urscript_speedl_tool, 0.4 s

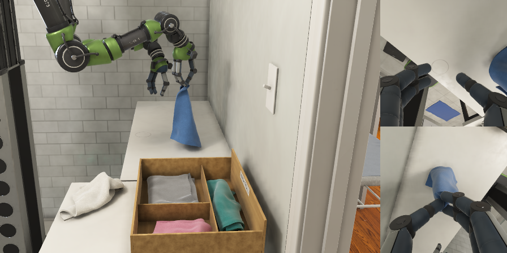R -16 320 1458, 3 100 2, -82 4 -57, 0, tips 0 -8 144, 12 4 146, -12 4 146. L -140 418 1703, -6 99 -11, 72 -3 -69, 38, tips 0 28 146, 12 -28 147, -12 -27 146. Base. Camera 602, 0 32 95, 100 -1 0

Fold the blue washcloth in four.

speedl(in_tool([0.029, 0.052, 0.043, -0.01, -0.02, 0.07]), a=5) # right
rq_move(254) # right
set_thumb([0.000, 0.000, 0.000]) # right
set_index([0.000, 0.000, 0.000]) # right
set_middle([0.000, 0.000, 0.000]) # right
speedl(in_tool([-0.013, 0.002, 0.004, -0.01, 0.08, -0.02]), a=5) # left
rq_move(177) # left
set_thumb([0.000, 0.000, 0.000]) # left
set_index([0.000, 0.000, 0.000]) # left
set_middle([0.000, 0.000, 0.000]) # left
set_base([0.000, 0.000, 0.000])
